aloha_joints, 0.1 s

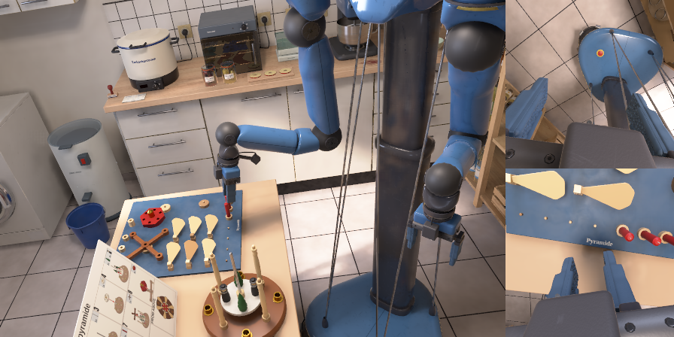R joints 37 -13 126 2 -103 -6, 322 -387 159, 15 -7 -99, -49 -87 -1, 32. L joints 8 -34 143 0 -108 -8, 220 235 175, 0 0 -100, 0 -100 0, 94. Torso joints 829. Base. Camera 1005 470 1008, -56 -60 -57, -65 75 -14
[0.144, -0.594, 2.489, 0.003, -1.892, -0.139, 1.00, 0.641, -0.232, 2.194, 0.034, -1.800, -0.113, 0.34, 0.829, 0.000, 0.000, 0.000]

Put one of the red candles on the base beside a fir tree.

[0.143, -0.594, 2.489, 0.002, -1.892, -0.138, 1.00, 0.777, -0.196, 2.080, 0.034, -1.767, -0.199, 0.34, 0.830, 0.000, 0.000, 0.000]
